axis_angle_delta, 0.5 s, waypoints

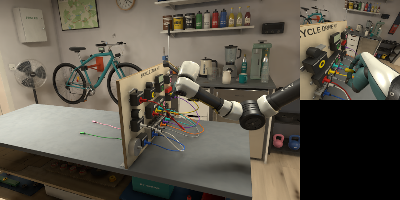R 471 -565 275, 36 -39 -85, -52 -84 16, 1, tips 17 34 106, 19 56 108, 6 45 63, -10 43 56, -22 42 51. Base. Camera 688 410 560, -10 -95 -29, -99 12 -5

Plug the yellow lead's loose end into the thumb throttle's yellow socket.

position: 4.3 -2.5 -1.0; rotation: 0.34 0.11 -0.94 3.2; gripper: 0.0; thumb: 0.1 0.7 -0.4; index: 0.1 -0.8 -0.5; middle: 0.0 0.0 0.0; ring: 0.0 0.0 0.0; little: 0.0 0.0 0.0
base: 0.0 0.0 0.0
